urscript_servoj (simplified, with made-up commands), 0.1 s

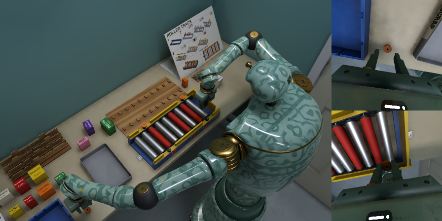R joints 106 20 -106 113 -114 90 -115, 384 -44 976, 0 0 -100, 0 -100 0, 25. L joints 75 78 -84 51 123 -90 -2, 384 698 910, 0 0 -100, -1 -100 0, 42. Torso joints 338. Base. Camera -160 758 2134, 44 -43 -79, -68 -73 1
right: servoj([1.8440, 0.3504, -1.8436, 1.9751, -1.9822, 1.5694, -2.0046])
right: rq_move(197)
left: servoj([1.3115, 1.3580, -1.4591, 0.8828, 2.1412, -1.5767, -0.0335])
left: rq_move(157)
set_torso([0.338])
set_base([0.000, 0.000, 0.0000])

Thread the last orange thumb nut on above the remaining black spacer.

right: servoj([1.8443, 0.3517, -1.8438, 1.9757, -1.9822, 1.5697, -2.0045])
right: rq_move(255)
left: servoj([1.3117, 1.3589, -1.4590, 0.8849, 2.1408, -1.5768, -0.0321])
set_base([0.000, 0.000, 0.0004])
